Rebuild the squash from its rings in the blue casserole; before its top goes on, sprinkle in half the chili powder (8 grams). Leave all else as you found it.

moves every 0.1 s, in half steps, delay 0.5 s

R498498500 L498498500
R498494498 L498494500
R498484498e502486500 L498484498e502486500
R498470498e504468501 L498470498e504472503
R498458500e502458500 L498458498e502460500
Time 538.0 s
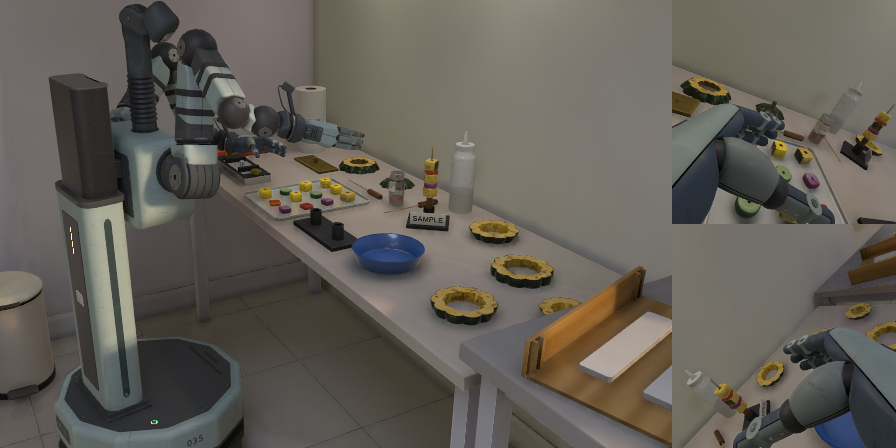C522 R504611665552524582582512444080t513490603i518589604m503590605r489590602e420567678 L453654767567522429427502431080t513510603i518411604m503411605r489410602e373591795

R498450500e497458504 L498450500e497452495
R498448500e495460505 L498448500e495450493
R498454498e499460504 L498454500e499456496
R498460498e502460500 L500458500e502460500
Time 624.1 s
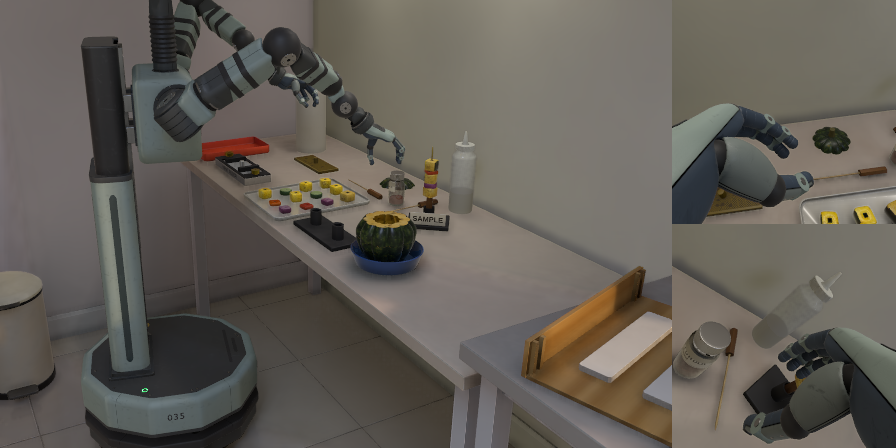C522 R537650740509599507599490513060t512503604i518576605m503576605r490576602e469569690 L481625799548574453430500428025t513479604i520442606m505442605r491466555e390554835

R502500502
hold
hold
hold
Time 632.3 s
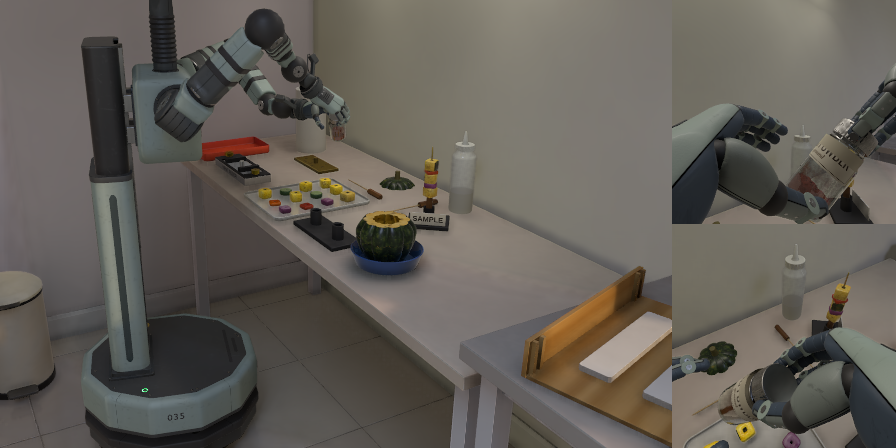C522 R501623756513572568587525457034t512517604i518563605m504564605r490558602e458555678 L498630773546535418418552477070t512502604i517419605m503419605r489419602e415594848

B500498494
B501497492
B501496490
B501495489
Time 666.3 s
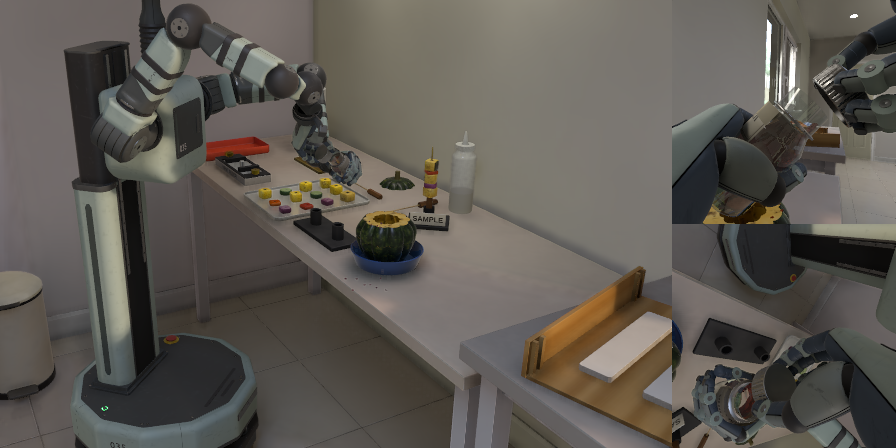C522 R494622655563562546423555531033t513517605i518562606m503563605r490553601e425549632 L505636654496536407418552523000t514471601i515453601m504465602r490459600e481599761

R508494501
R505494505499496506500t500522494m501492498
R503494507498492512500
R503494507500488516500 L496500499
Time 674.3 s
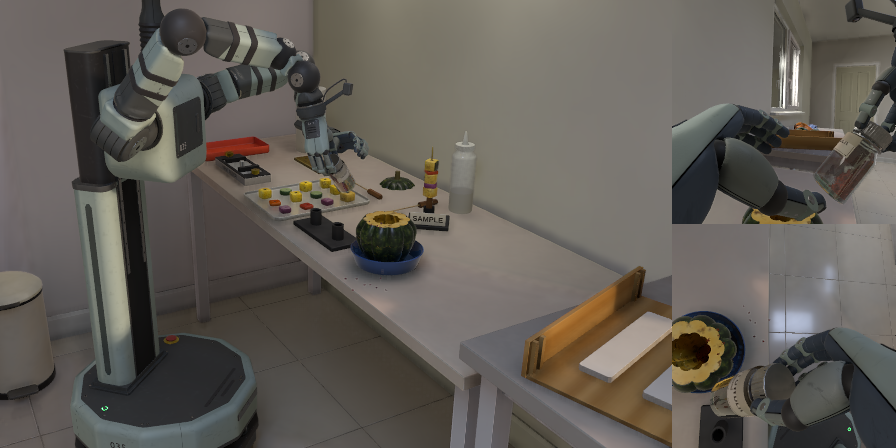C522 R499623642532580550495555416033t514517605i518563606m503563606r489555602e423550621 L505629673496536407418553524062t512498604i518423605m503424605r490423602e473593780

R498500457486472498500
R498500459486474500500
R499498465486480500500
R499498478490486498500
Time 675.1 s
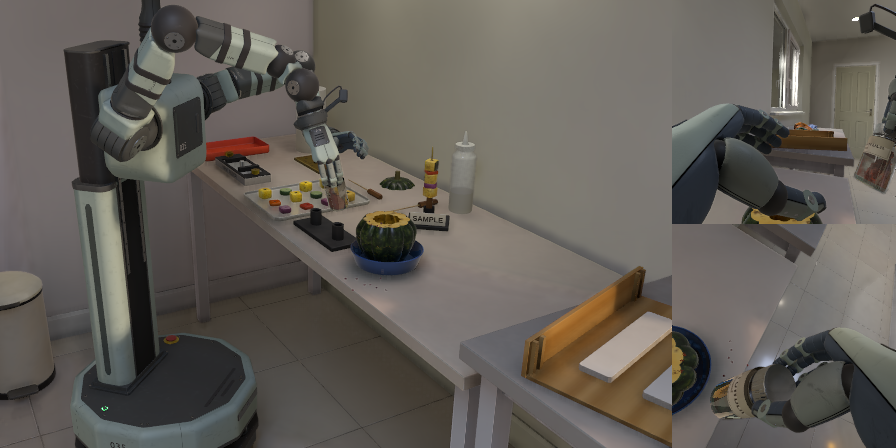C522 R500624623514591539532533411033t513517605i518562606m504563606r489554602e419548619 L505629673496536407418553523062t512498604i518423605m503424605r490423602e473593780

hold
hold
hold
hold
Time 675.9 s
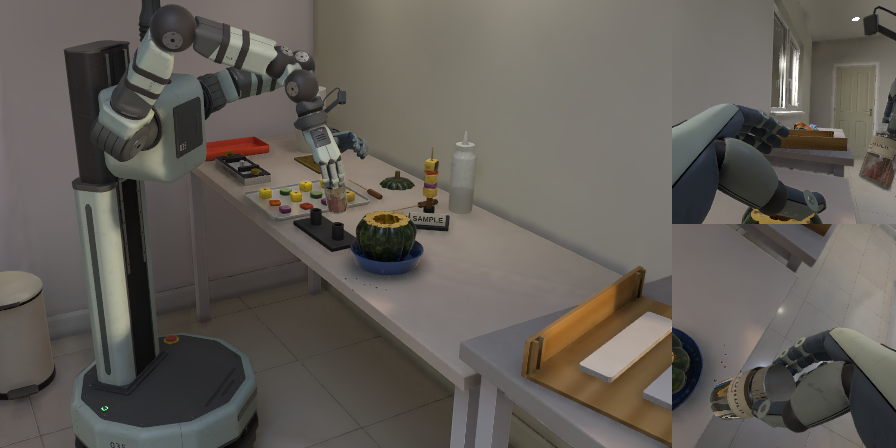C522 R500624621513592538535531412033t513517605i518562606m504563606r489554602e419548619 L505629673496536407418553523062t512498604i518423605m503424605r490423602e473593780

B501500512
B501501514
B502501515
B502500516
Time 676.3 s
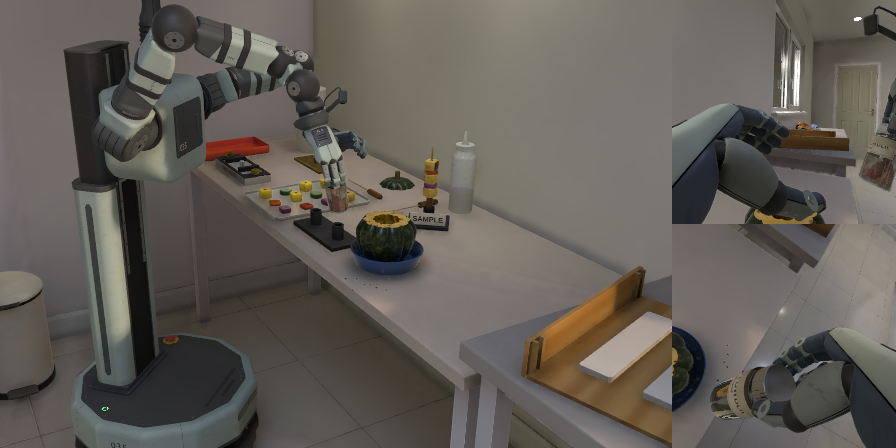C522 R501624623512592538536531412033t513517605i518562606m504563606r489554602e420548619 L506629674497536407418553523062t512498604i518423605m503424605r490423602e472593781

B501500517
B501501517
B501501516
B501500514
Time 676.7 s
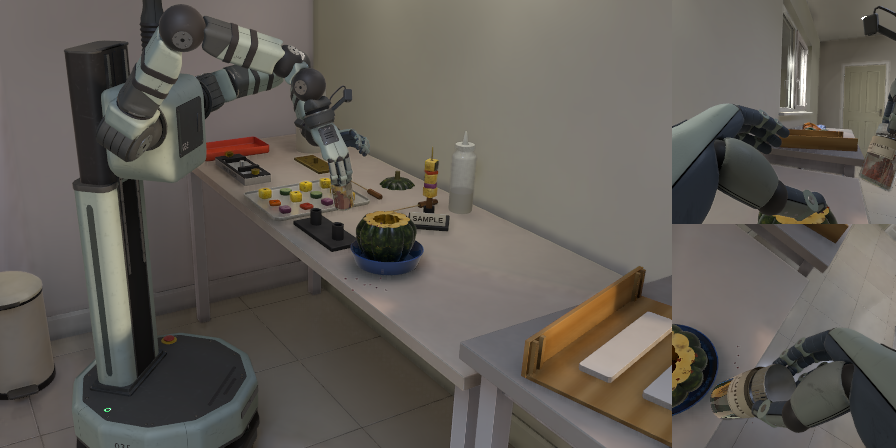C522 R504625627511592538540532414033t513517605i518562606m504563606r489554602e423548621 L507629679501536407417553519062t512498604i518423605m503424605r490423602e470593784

B501500513
B501500512
B501500510
B501500507
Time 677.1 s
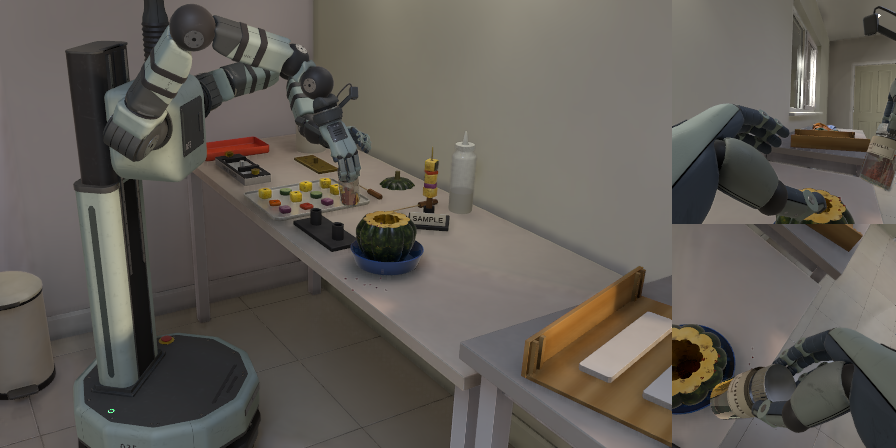C522 R508624634509592539544531416033t513517605i518562606m504563606r489554602e428548623 L508629686506536407416553515062t512498604i518423605m503424605r490423602e466593789

B501500504
hold
B500500502
Rt501522494m501491497r501500500 B500501503
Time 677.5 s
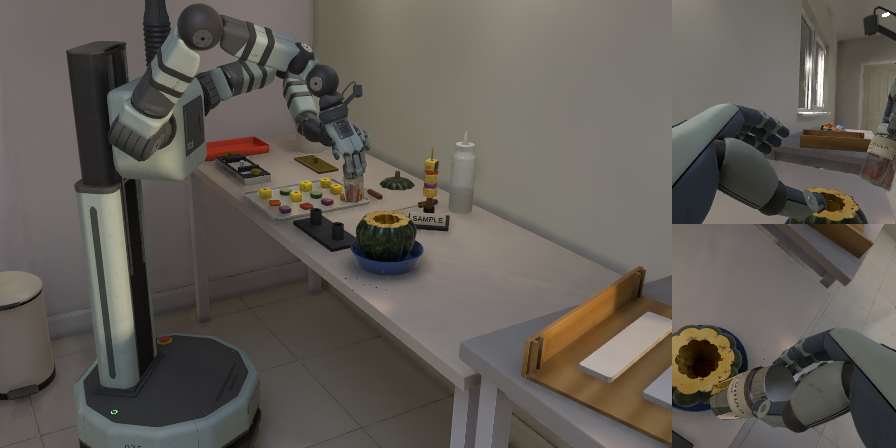C522 R511624640507592539548531418033t513517605i518562606m504563606r489554602e432548626 L509629692510536407416553511062t512498604i518423605m503424605r490423602e462593793

B500501506
B501500508
B501500511
B501500513
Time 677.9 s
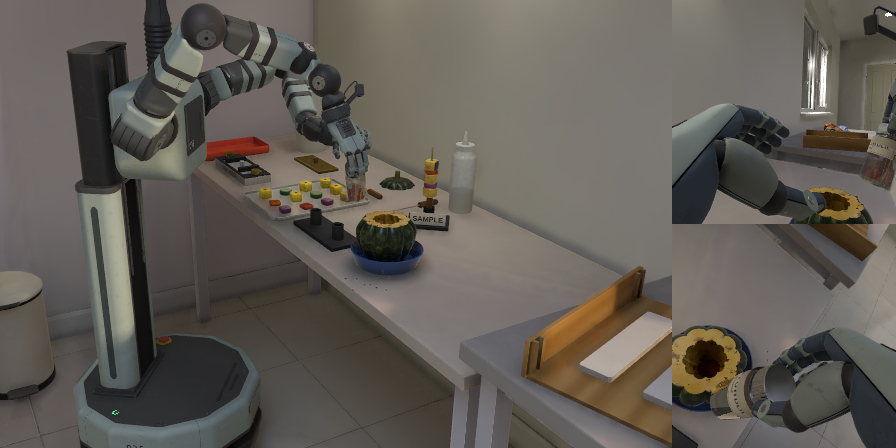C522 R512625641507592539548532418033t513517605i518562606m504563606r489554602e433548626 L510629693511536407416553511062t512498604i518423605m503424605r490423602e461593793

B501500514
B501500515
B501501516
B502501516
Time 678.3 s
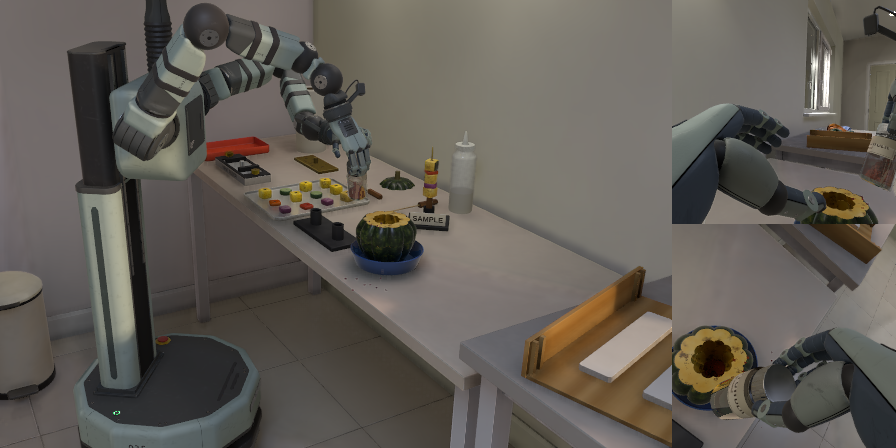C522 R513624644506592539550531420033t513516605i518562606m504563605r490555602e435548627 L510629696513536408415553509062t512498604i518423605m503424605r490423602e459593795

B502500516
B501500516
B501501515
B501501513
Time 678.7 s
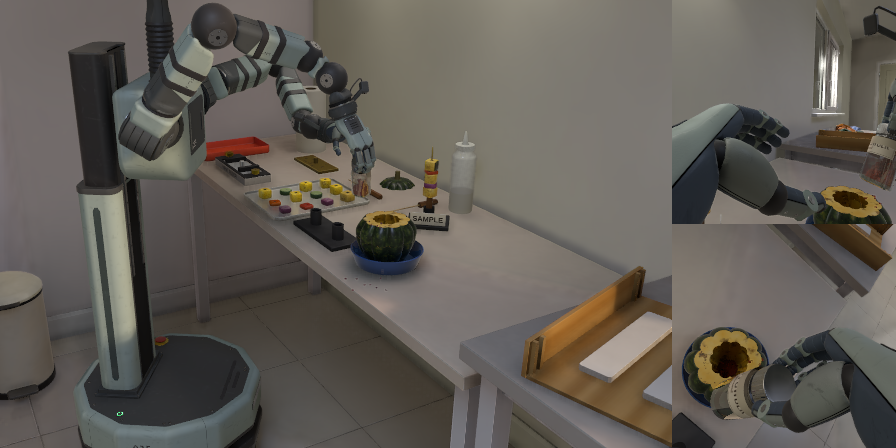C522 R516624650504592540554532422033t513516605i518562606m504563605r490555602e438548630 L510629702517536408415553505062t512498604i518423605m503424605r490423602e455593799

B501500511
B501500509
B501500507
B500500505
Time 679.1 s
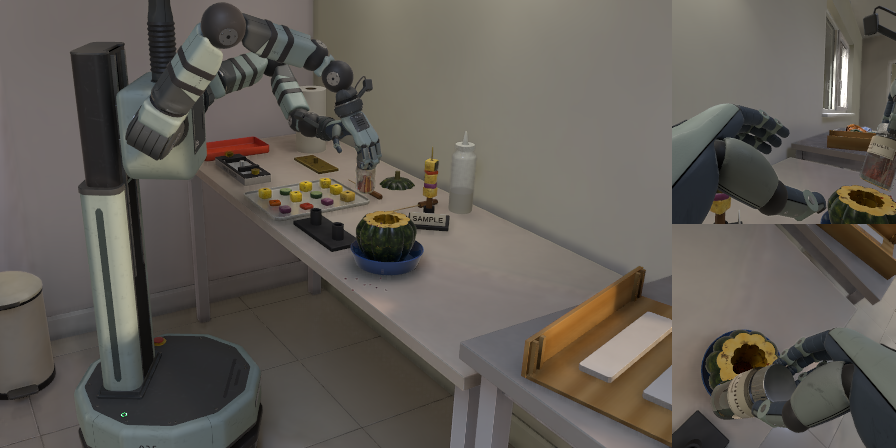C522 R519625656502592540557532424033t513516605i518562606m504563605r490555602e441548632 L511629708521536409415552501062t512498604i518423605m503424605r490423602e452593802

hold
B501500505
B502500515
L500500500 B502501528
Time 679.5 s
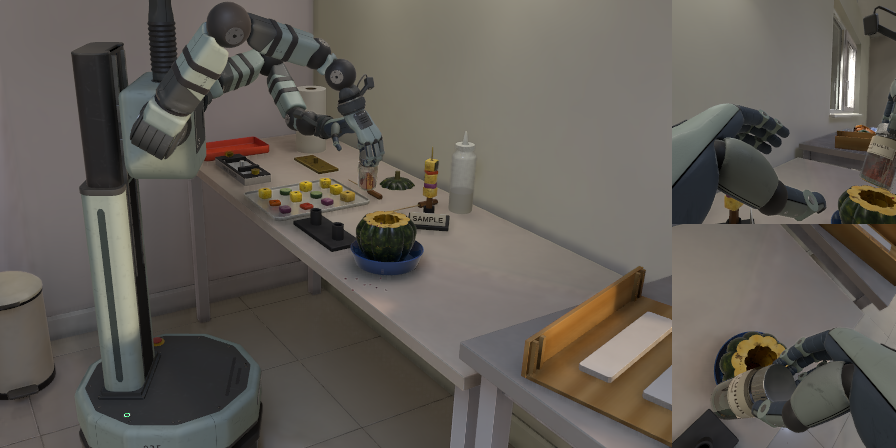C522 R521624661501592540560531426033t513516605i518562606m504563605r490555602e444548635 L511629713524536410415553498062t512498604i518423605m503424605r490423602e448593805

Rt502522494 B503501539
B504502548
B505502557
B506502564
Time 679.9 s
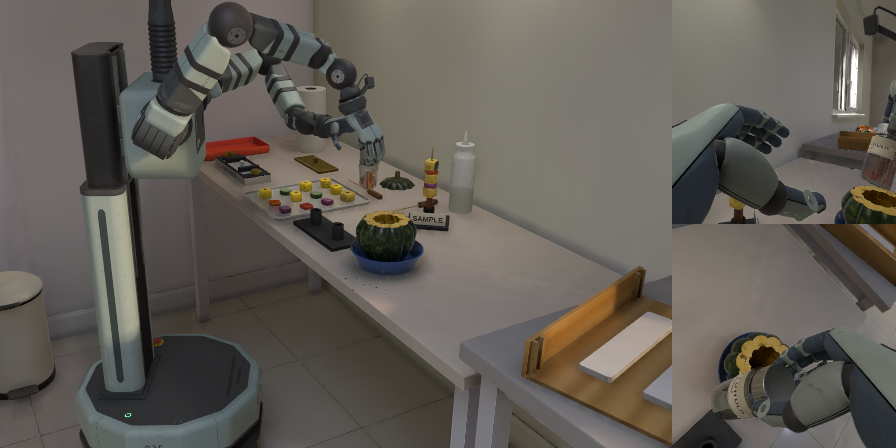C522 R521624663500592540561531427033t513516605i518562606m504563605r490555602e445548636 L510629714526536410415553497062t512498604i518423605m503424605r490423602e447593805

B506502570
B506502574
B506502575
B506502575
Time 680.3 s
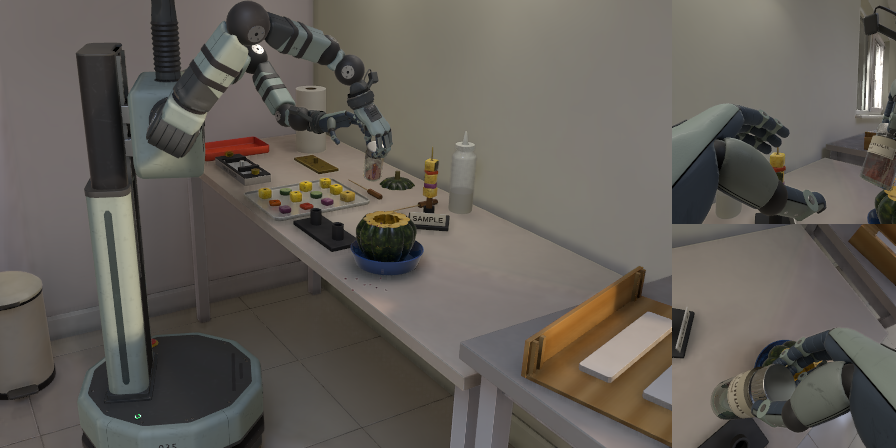C522 R527624686494592539571532438033t513516605i518562606m504563605r490555602e456548647 L508629735539536415416553484062t512498604i518423605m503424605r490423602e431593815

B506503573
B506502570
B506502564
B505502557
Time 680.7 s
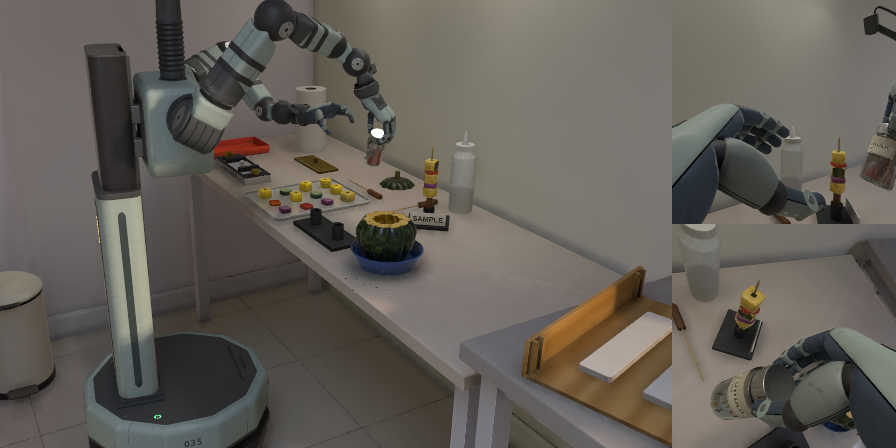C522 R529625715486592537582532453033t513516605i518562606m504563605r490555602e465548661 L501629760555536425421552468062t512498604i518423605m503424605r490423602e413593822

B504502548
B503501538
B502500527
B501500515
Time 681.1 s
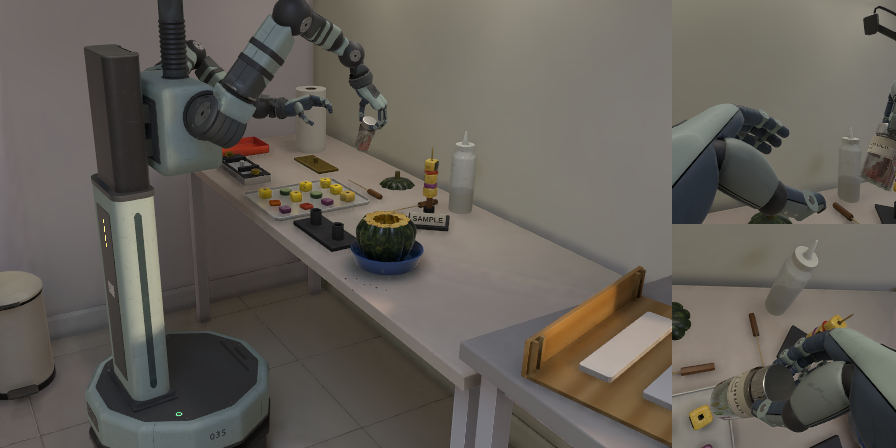C522 R523624752478592533591531474033t513516605i518562606m504563605r490555602e475548687 L485629788572536440432553449062t512498604i518423605m503424605r490423602e381593827

hold
hold
hold
hold
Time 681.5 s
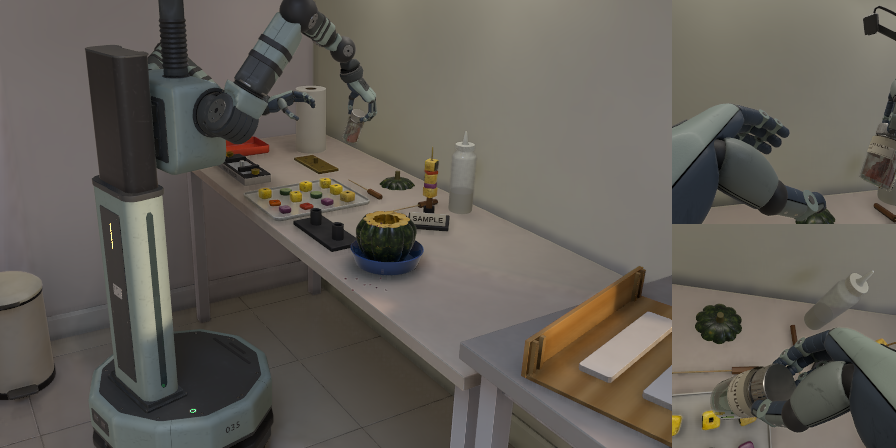C522 R516624769474592530594531485033t513516605i518562606m504563605r490555602e478548699 L474629801578536449438553441062t512498604i518423605m503424605r490423602e366593827

hold
R505506495498496498500
R514514490497490493500
R524528486495480491500
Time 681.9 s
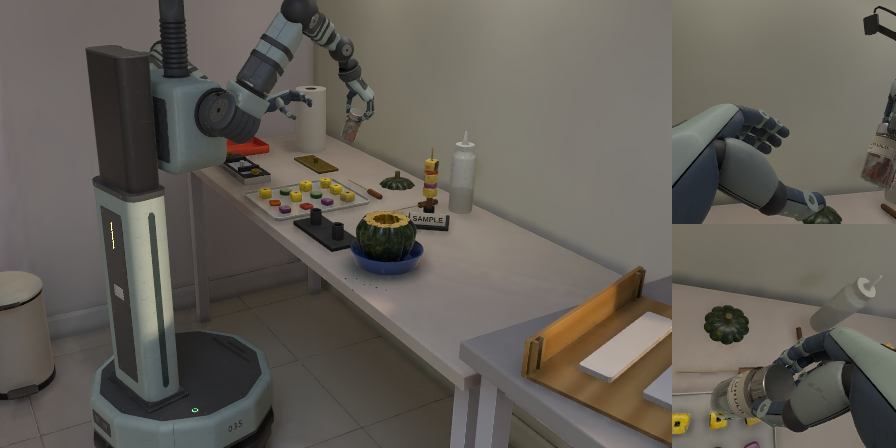C522 R516624770474592530594531486033t513516605i518562606m504563605r490555602e478548699 L474629801579536450439553441062t512498604i518423605m503424605r490423602e365593827

R535538481494474487500
R540544478494470485500
R540546476494470485500
R540544478492470485500
R540544478492470485500
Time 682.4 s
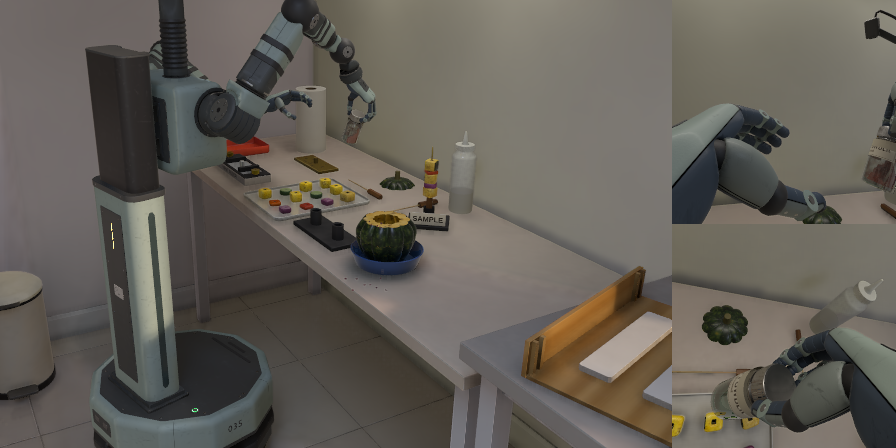C522 R518627769475593527596528491033t513516605i518562606m504563605r490555602e479549699 L474629801579536450439553441062t512498604i518423605m503424605r490423602e365593827

R540544478492470485500
R540546478492468485500
R540546478495468483500
R540546478495470483500
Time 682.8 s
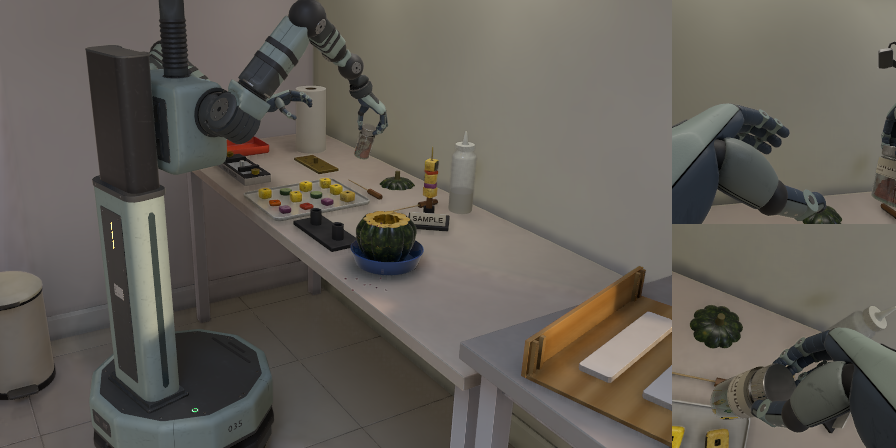C522 R527637764481597516598518512033t513516605i518562606m504563605r490555602e484552699 L474629801579536450439553441062t512498604i518423605m503424605r490423602e365593827

R536550479494472487500
R529552482494476489500
R518548487495484491500
R509542493
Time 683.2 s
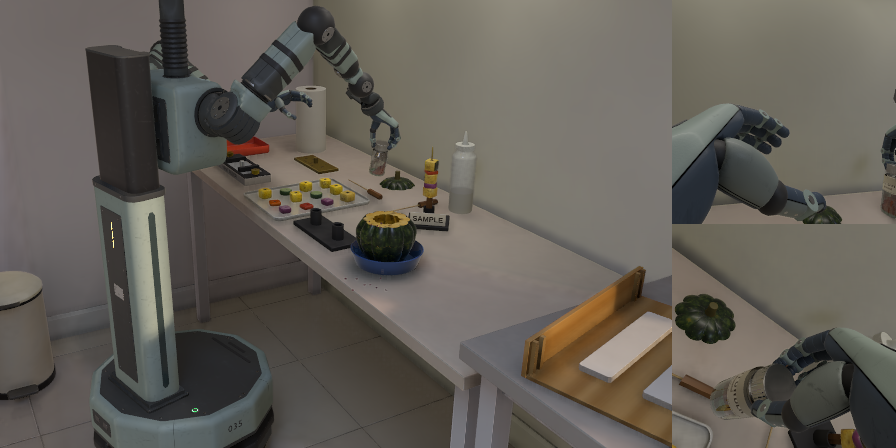C522 R537648760490599506593508535033t513516605i518562606m504563605r490555602e490557698 L474629801579536450439553441062t512498604i518423605m503424605r490423602e365593827

R502532498500498498500
R498522498
R498510498
hold
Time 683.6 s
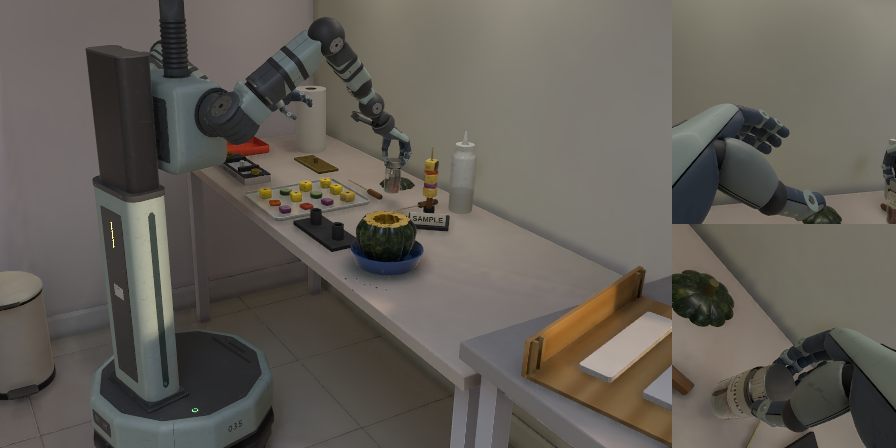C522 R545660755499600500585501552033t513516605i518562606m504563605r490555602e495564699 L474629801579536450439553441062t512498604i518423605m503424605r490423602e365593827

hold
hold
hold
R499504496t500512498i499493499m501496499
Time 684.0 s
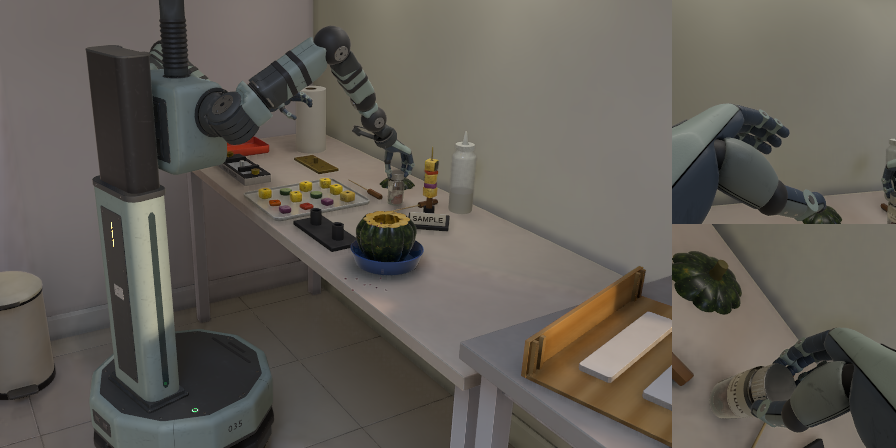C522 R546666755501600500584499554033t513516605i518562606m504563605r490555602e497567700 L474629801579536450439553441062t512498604i518423605m503424605r490423602e365593827

Rt500501500i500500501m500500501
Rt500499500i500501500m500501500r500501500
hold
Rt500499500i500501500m500501500r500502500
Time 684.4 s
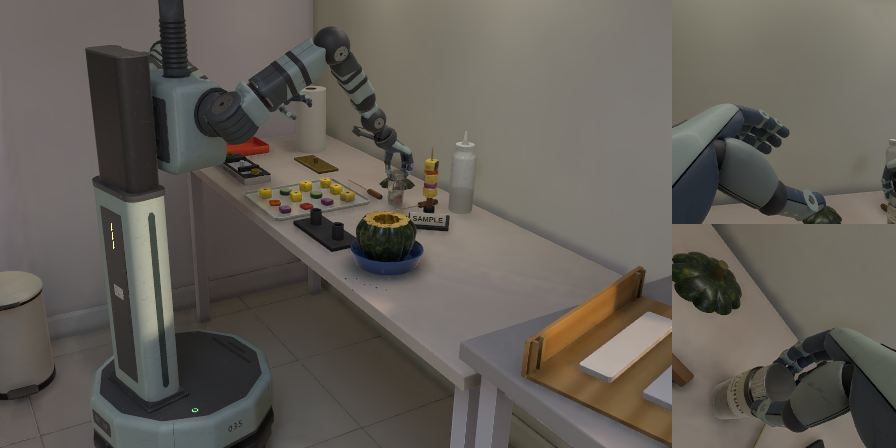C522 R546666755501600500584499554035t514515605i518563606m504563605r490555602e497567700 L474629801579536450439553441062t512498604i518423605m503424605r490423602e365593827

Ri500501500m500502500r500502500
Rt500496500i500505500m500505500r500506500
Rt499492499i499509499m500508500r500512500
Rt499490499i499509499m500509499r500513501
Rt499494500i499505500m500506500r500513500
Ri500502500m500502500
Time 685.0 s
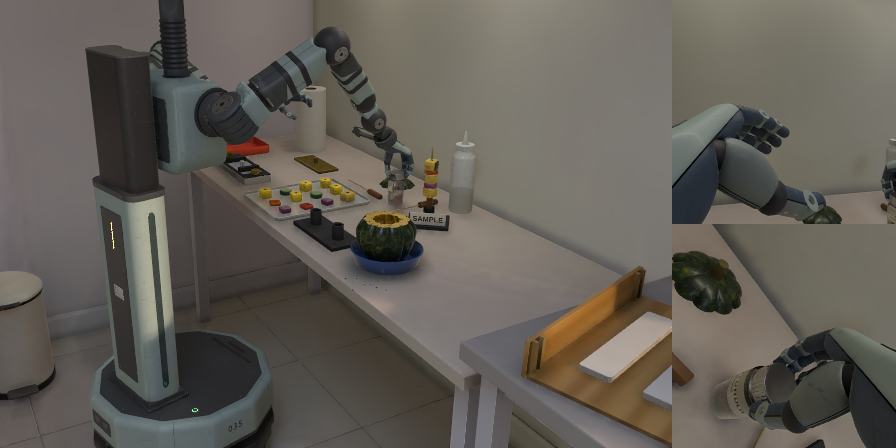C522 R546666755501600500584500554038t514514605i519564606m504564606r490556602e497567700 L474629801579536450439553441062t512498604i518423605m503424605r490423602e365593827

R498498500
R498494500
R498488500
R498480498
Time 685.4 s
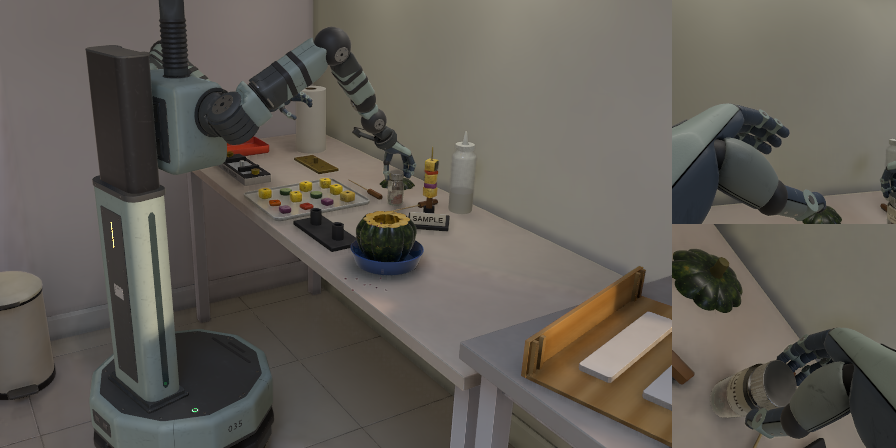C522 R546667755500600500584500554056t513505604i518574605m504574605r490570603e497567700 L474629801579536450439553441062t512498604i518423605m503424605r490423602e365593827

R498470498
R498468498
R500474500
R500486500
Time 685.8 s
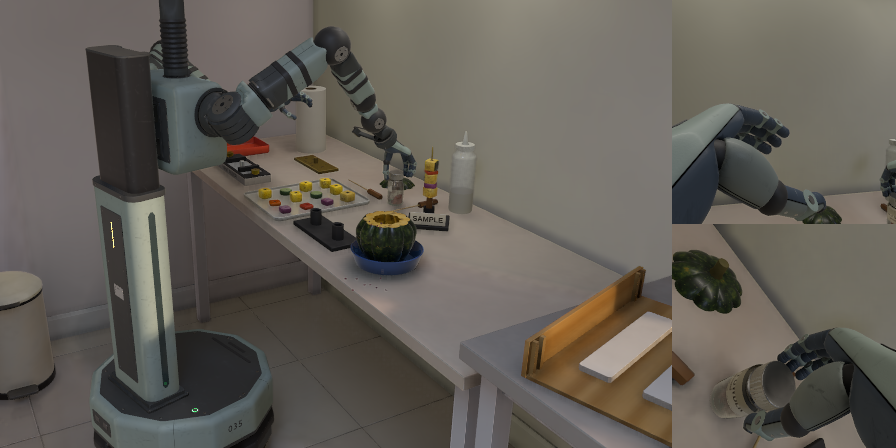C522 R546666755500600500584500554056t512504605i518574605m504574605r490574602e497567700 L474629801579536450439553441062t512498604i518423605m503424605r490423602e365593827

hold
R498498498
R498498498
hold
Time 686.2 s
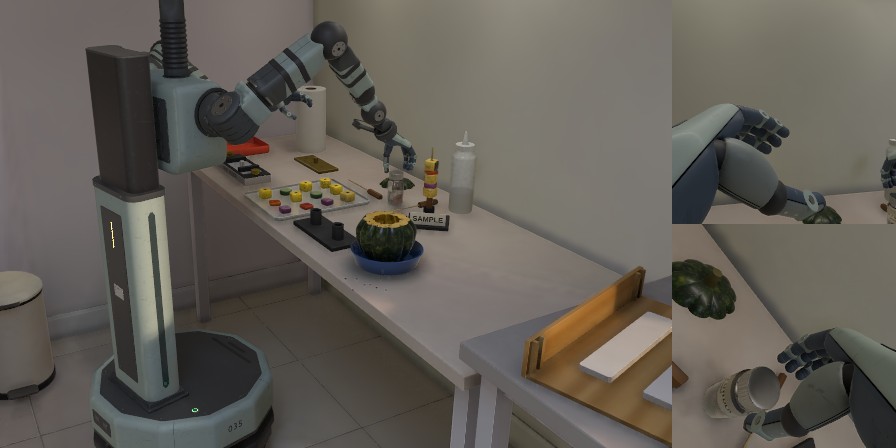C522 R545660755500600500584500554056t512505605i518574605m504574605r490574602e495564699 L474629801579536450439553441062t512498604i518423605m503424605r490423602e365593827

hold
hold
R500498500
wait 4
Rt500497500i500504501m500503500r500494499
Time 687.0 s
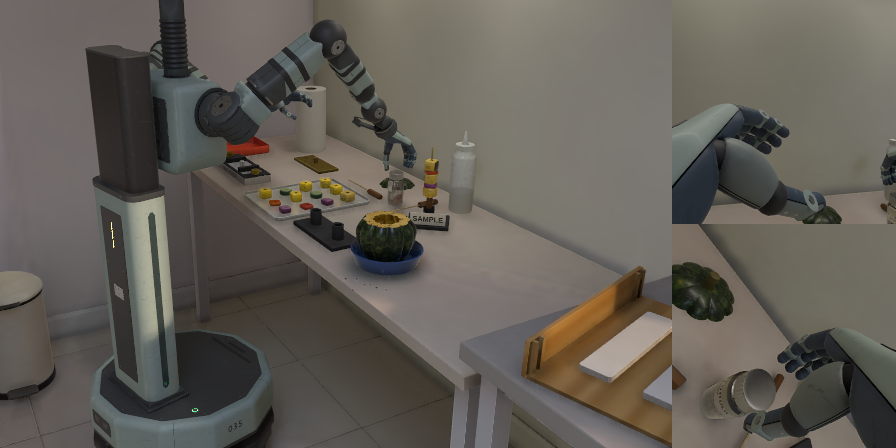C522 R546659755500600500584500554056t512505605i518574605m504574605r490574602e495563698 L474629801579536450439553441062t512498604i518423605m503424605r490423602e365593827

Rt500491500i501510500m500508500r500479492
Rt500487499i502512499m501513500r501464474
Rt500488498i502509499m501513500r502466462
Ri501506499r502481463
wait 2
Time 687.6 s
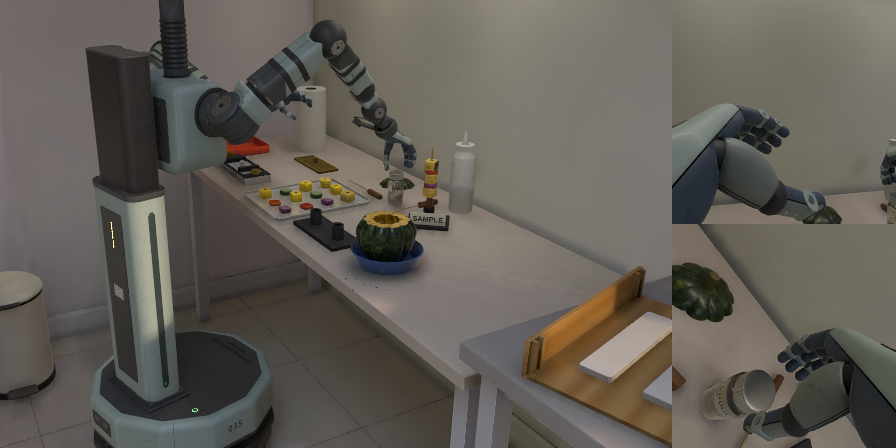C522 R546659755500600500584500554060t512503605i518577606m504575605r490571601e495563698 L474629801579536450439553441062t512498604i518423605m503424605r490423602e365593827

Rr500500497
R500496500502502500500t500508502i500497501m501497500
R501490504506504501500t500512502i500493501m501493500
R502486516512508504500t500514501i500490501m500490500
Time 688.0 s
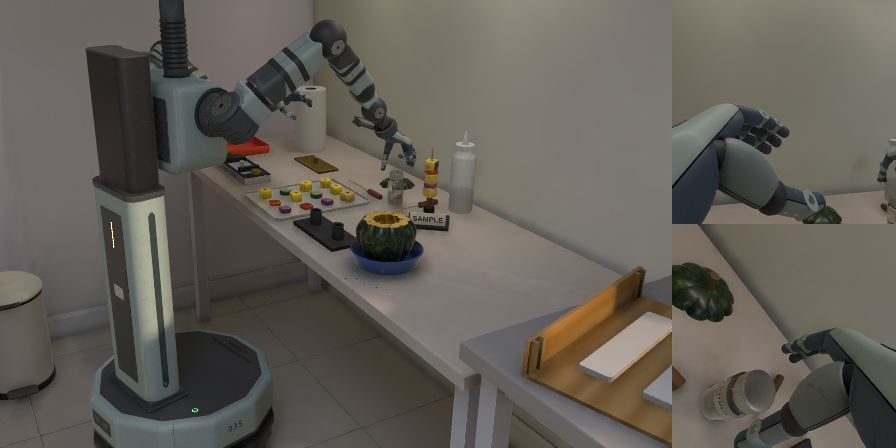C522 R546659755500600500584500554080t512490603i520589604m505589606r492533559e495563698 L474629801579536450439553441062t512498604i518423605m503424605r490423602e365593827

R504488537517514507500t500512500i500490500m500489500
R508492552521516509500t500509500i500490500m500489500
R509496562525518510500t500509500i500490500m500489500
R508500566527520508500t500507500i500489500m500489500
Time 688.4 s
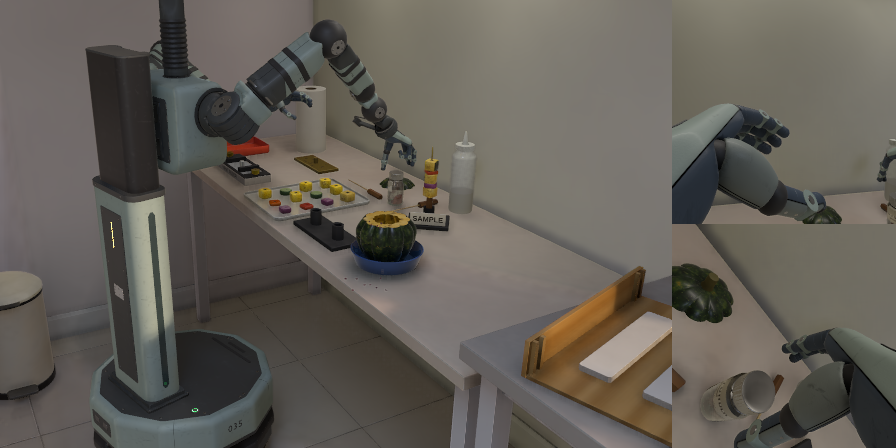C522 R546658756500600502585499553078t512495604i520585605m505587605r492533556e495563698 L474629801579536450439553441062t512498604i518423605m503424605r490423602e365593827

R508502566525520508500t500506500i500490500m500490500
R508506564525520508500t500504500i500496500m500495500
R509514562525520508500t500503500i500497500m500496500
R509520558525518510500i500497499m500498499
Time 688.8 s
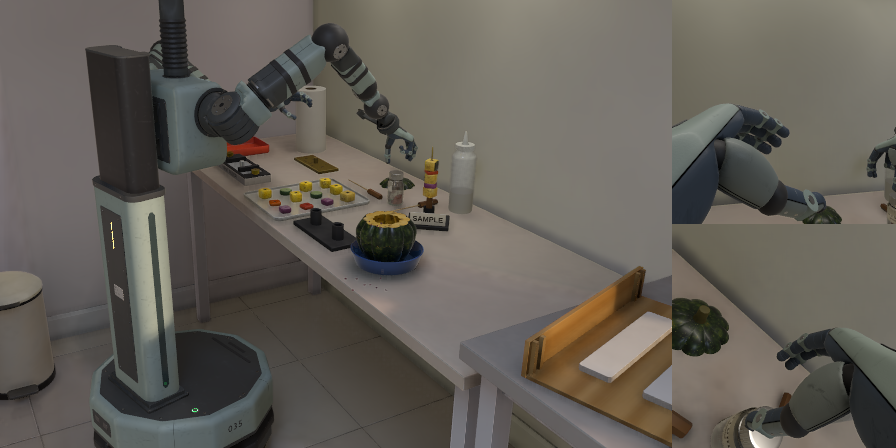C522 R548656767495598518591498542051t512509605i520572606m505573605r492533556e497567701 L474629801579536450439553441062t512498604i518423605m503424605r490423602e365593827

R508526554525518510500t501508499i500494499m500495499r500501498
R505524543521516507500t500501500i500499500m500499500r500501500
R502518529514510504500
R500510514508504501500i500503500r500500501
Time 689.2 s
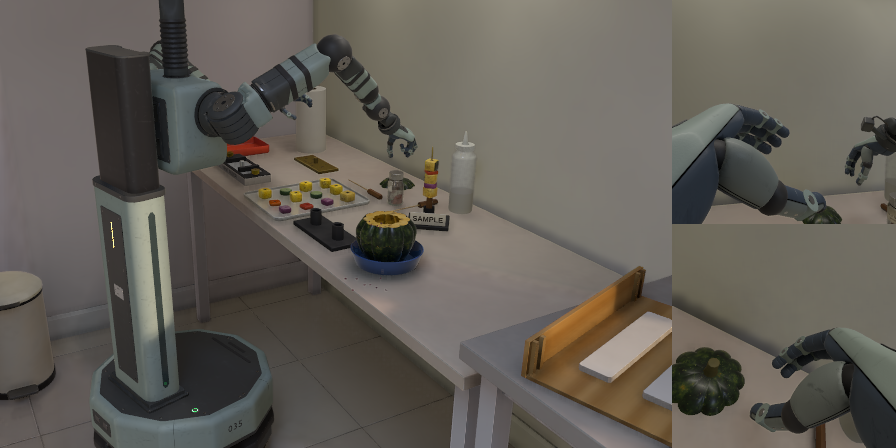C522 R550658783493593537596497527037t512514605i520564606m505564606r492533556e499575707 L474629801579536450439553441062t512498604i518423605m503424605r490423602e365593827

Rm500501500
Ri500501500
R498498498
hold
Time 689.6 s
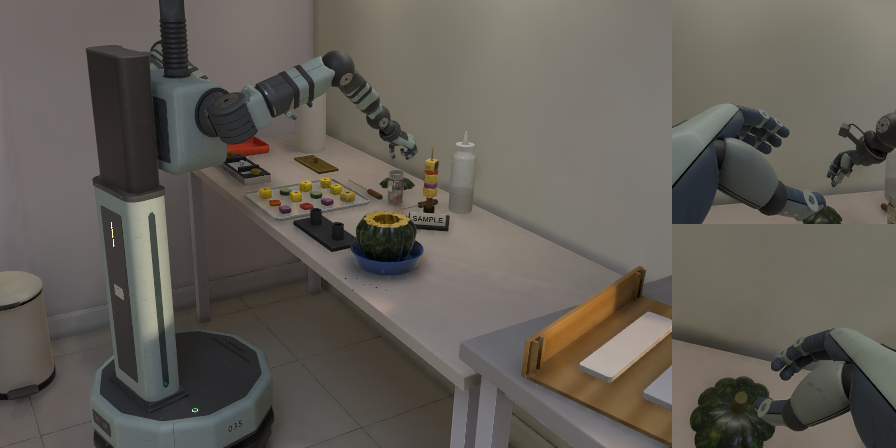C522 R551663793492586551599500516031t513518605i520561605m505561605r492534555e500584713 L474629801579536450439553441062t512498604i518423605m503424605r490423602e365593827

R497504504
R497514510
R496526516
R495538519
R496542516
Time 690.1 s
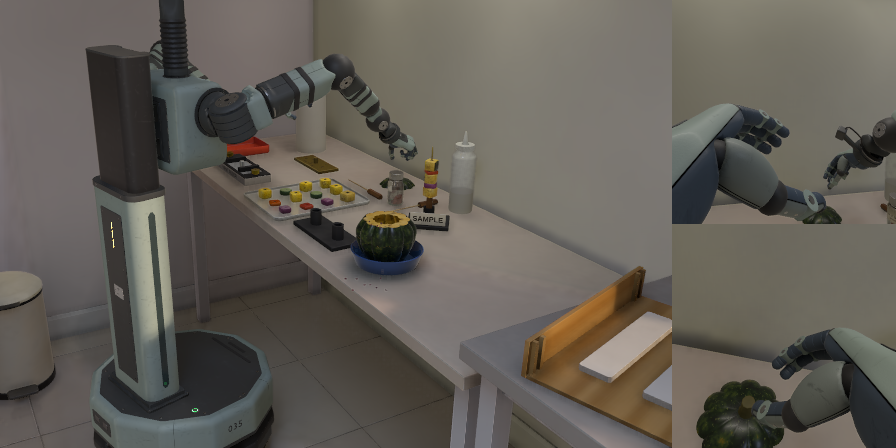C522 R551664794492585552599500515033t513516605i520563605m505562605r492534556e500585713 L474629801579536450439553441062t512498604i518423605m503424605r490423602e365593827

R499540508
R498534502t500504500i500496500m500497500
R498528498i500498500m500498500
R499518496t501509498i500496499m500496499r500500498
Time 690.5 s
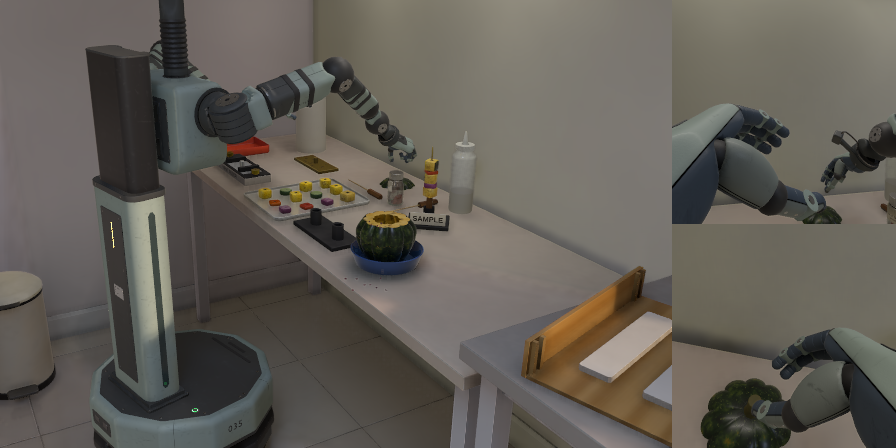C522 R551668797492585552599500516033t513516605i520563605m505562605r492534556e499591717 L474629801579536450439553441062t512498604i518423605m503424605r490423602e365593827

R499508496t500501500i500498500m500498500r500499500
hold
Rr500500501
Rt500502500i500498500m500498500
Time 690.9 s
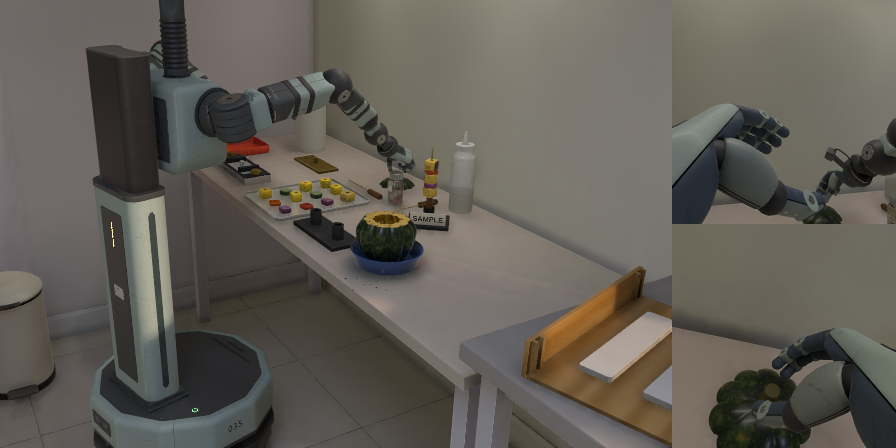C522 R550676799492585552599500516032t513517605i520562605m505562605r492534556e499596719 L474629801579536450439553441062t512498604i518423605m503424605r490423602e365593827

Rt500505500i500495500m500495500
Ri500495500
Rt500505500i500495500m500495500
Rt500504500i500495500m500495500
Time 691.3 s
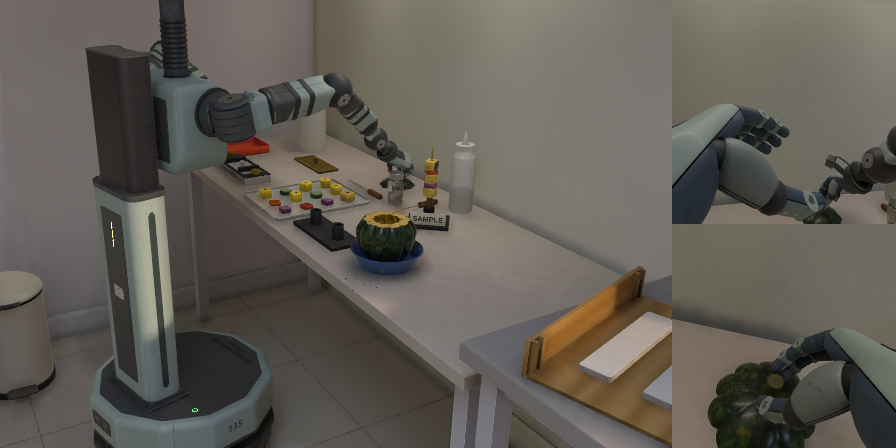C522 R550679799492585552599499516025t513520605i520559605m505559605r492533556e499598720 L474629801579536450439553441062t512498604i518423605m503424605r490423602e365593827

Rt500504500i500495500m500495500
Rt500505500i500495500m500495500
Rt499500500i500494500m500500499
Rt500505498i500498499m500498499
Rt500509497i499497498m500496498r500500498
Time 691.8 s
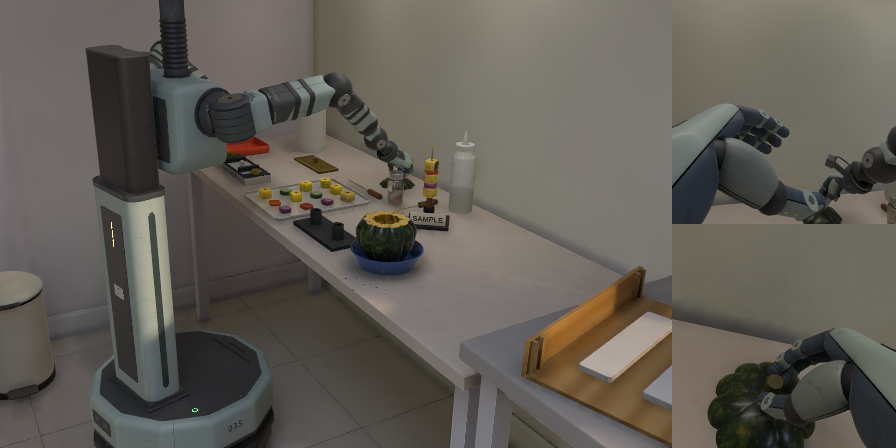C522 R550679799492585552599499516014t513526605i520553605m505553605r492534556e499598720 L474629801579536450439553441062t512498604i518423605m503424605r490423602e365593827

Rt501513496i499497498
Rt501509498r500500497
hold
Rr500500498
